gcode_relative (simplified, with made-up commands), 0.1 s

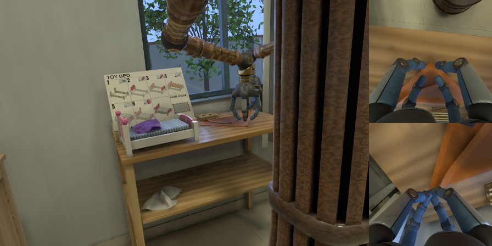R 770 -371 824, 0 0 -100, 95 32 0, 0, tips 0 -6 176, 12 -1 180, -1 12 178, -12 1 178. L 611 -225 811, 0 0 -100, -76 65 0, 40, tips 0 30 178, 30 0 179, 0 -30 179, -30 0 179. Base. Camera -446 514 1144, 90 -34 -26, -37 -92 -8

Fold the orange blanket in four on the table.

T2 G91 G1 X0.0 Y0.0 Z0.0 A0.0 B0.0 C0.0 S40.7
